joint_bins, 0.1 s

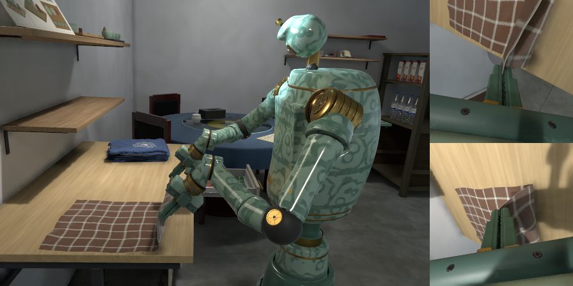R joints 39 41 -60 115 40 -89 1, 501 -184 920, 66 1 -75, -75 1 -66, 2. L joints 33 31 -53 114 37 -98 -2, 495 149 919, 66 0 -75, -75 -1 -66, 2. Torso joints 388. Base. Camera 385 1055 1397, -4 -96 -26, -100 2 5

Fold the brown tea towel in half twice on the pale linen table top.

134 125 130 123 143 122 124 1 134 125 131 123 141 120 126 2 128 128 128 128
